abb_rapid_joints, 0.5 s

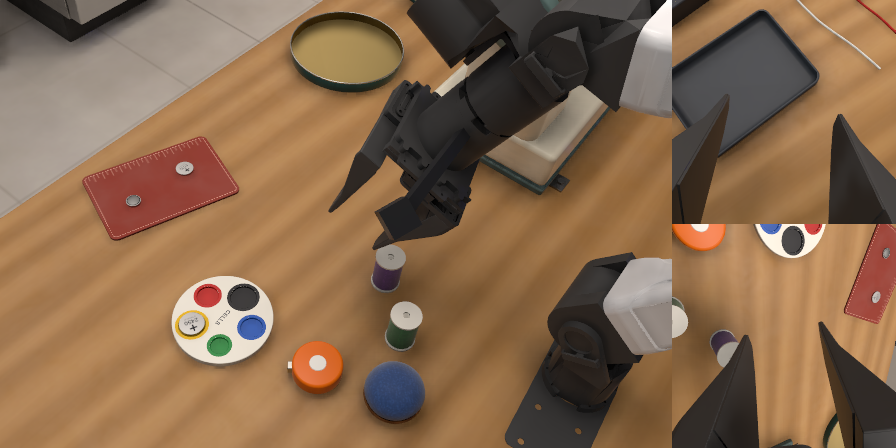R joints -5 -35 135 52 78 77, 287 -242 131, 48 17 -86, 85 13 50, 49. L joints -45 -11 132 53 46 87, 326 353 126, 55 -44 -71, -73 -67 -14, 75. Camera 129 96 596, 29 -54 -79, -83 -55 7
T_ROB_R: MoveAbsJ [-5.3,-35.1,134.8,52.0,77.5,77.5], vmax, fine, tool0;
T_ROB_R: g_MoveTo 48.6;
T_ROB_L: MoveAbsJ [-44.9,-10.9,131.7,53.4,45.6,86.9], vmax, fine, tool0;
T_ROB_L: g_MoveTo 75.0;

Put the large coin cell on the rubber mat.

T_ROB_R: MoveAbsJ [12.5,-27.4,131.6,42.7,88.2,50.9], vmax, fine, tool0;
T_ROB_R: g_MoveTo 38.4;
